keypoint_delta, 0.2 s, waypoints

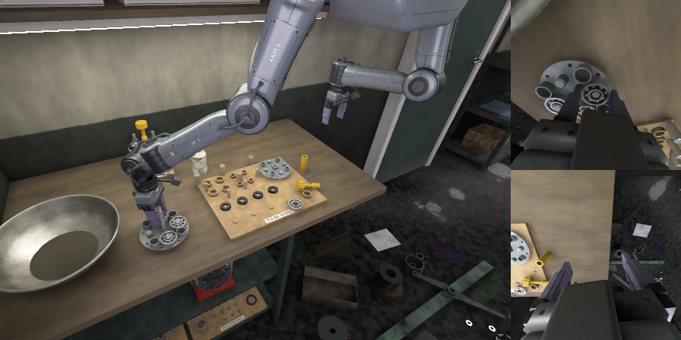R 360 517 1098, 0 100 0, 77 0 64, 94. L -285 658 622, 11 99 -1, 7 0 100, 51. Base. Camera 1519, 2 60 80, 100 -4 0

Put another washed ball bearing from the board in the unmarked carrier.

R500500500 L500506500499500490501500510 B500500500
